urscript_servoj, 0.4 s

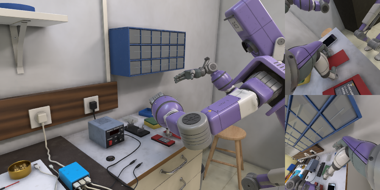R joints 78 27 -10 103 -103 72 -120, 592 -75 985, -10 95 -29, 99 7 -11, 96, tips 15 -12 123, 21 106 124, 4 106 125, -13 107 122. L joints 72 65 -40 108 -78 75 120, 442 229 748, 0 0 -100, 0 100 0, 26, tips 16 -19 107, 17 -76 108, 6 -44 64, -10 -41 57. Torso joints 267. Camera -75 975 1180, 68 -69 -24, -71 -70 -1
servoj([1.3553, 0.4752, -0.1692, 1.7945, -1.7935, 1.2497, -2.0990]) # right
rq_move(0) # right
set_thumb([0.015, -0.012, 0.123]) # right
set_index([0.021, 0.106, 0.124]) # right
set_middle([0.004, 0.106, 0.125]) # right
set_ring([-0.013, 0.107, 0.122]) # right
servoj([1.2582, 1.1294, -0.6922, 1.8863, -1.3621, 1.3166, 2.0967]) # left
rq_move(185) # left
set_thumb([0.016, -0.019, 0.107]) # left
set_index([0.017, -0.076, 0.108]) # left
set_middle([0.006, -0.044, 0.064]) # left
set_ring([-0.010, -0.041, 0.057]) # left
set_torso([0.267])

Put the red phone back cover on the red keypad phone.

servoj([1.2866, 1.1719, -0.6563, 1.8771, -1.3014, 1.3689, 2.0812]) # left
rq_move(225) # left
set_thumb([0.017, -0.023, 0.105]) # left
set_index([0.017, -0.071, 0.106]) # left
set_middle([0.006, -0.045, 0.063]) # left
set_ring([-0.010, -0.043, 0.056]) # left
